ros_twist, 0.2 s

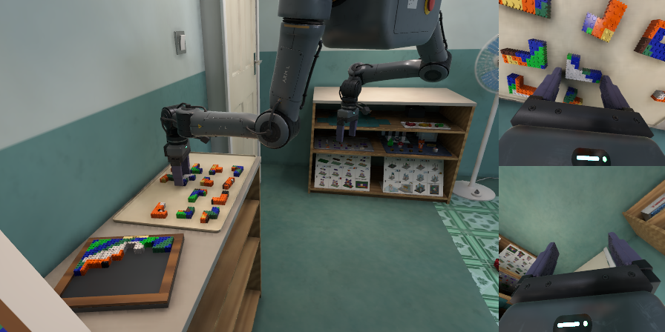R 267 -379 29, 0 0 -100, 0 100 0, 94. L 452 353 24, 0 0 -100, -66 76 0, 73. Base. Camera -403 839 481, 67 -62 -40, -69 -72 -2

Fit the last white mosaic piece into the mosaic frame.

right_twist: {linear: {x: 0.000, y: 0.000, z: 0.000}, angular: {x: 0.00, y: 0.00, z: 0.00}}
right_gripper: {position: 0.094}
left_twist: {linear: {x: 0.000, y: 0.000, z: 0.000}, angular: {x: 0.00, y: 0.00, z: 0.00}}
left_gripper: {position: 0.050}
cmd_vel: {linear: {x: 0.000, y: 0.000}, angular: {z: 0.00}}
